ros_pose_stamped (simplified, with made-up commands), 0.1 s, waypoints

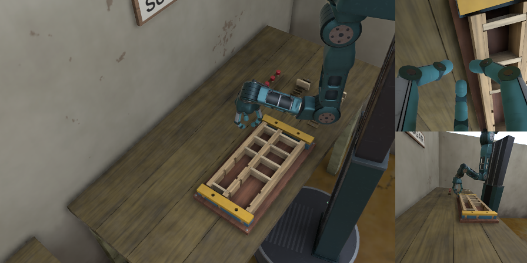R 334 -7 94, -5 0 -100, -51 86 2, 29, tips 0 -23 153, 19 11 153, -20 11 152. Base. Camera 42 968 1260, 30 -57 -77, -92 -39 -7
pose: {position: {x: 0.3344, y: -0.0066, z: 0.0942}, orientation: {x: 0.267, y: -0.963, z: -0.007, w: 0.022}}
gripper: {position: 0.0287}
thumb: {thumb_x: 0.0000, thumb_y: -0.0229, thumb_z: 0.1526}
index: {index_x: 0.0195, index_y: 0.0112, index_z: 0.1528}
middle: {middle_x: -0.0196, middle_y: 0.0113, middle_z: 0.1523}
base: {forward: 0.0000, left: 0.0000, turn_left: 0.000}

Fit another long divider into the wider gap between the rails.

pose: {position: {x: 0.3129, y: -0.0621, z: 0.0941}, orientation: {x: 0.158, y: -0.987, z: -0.005, w: 0.018}}
gripper: {position: 0.0289}
thumb: {thumb_x: 0.0000, thumb_y: -0.0226, thumb_z: 0.1525}
index: {index_x: 0.0200, index_y: 0.0111, index_z: 0.1529}
middle: {middle_x: -0.0203, middle_y: 0.0113, middle_z: 0.1530}
base: {forward: 0.0007, left: 0.0000, turn_left: -0.001}
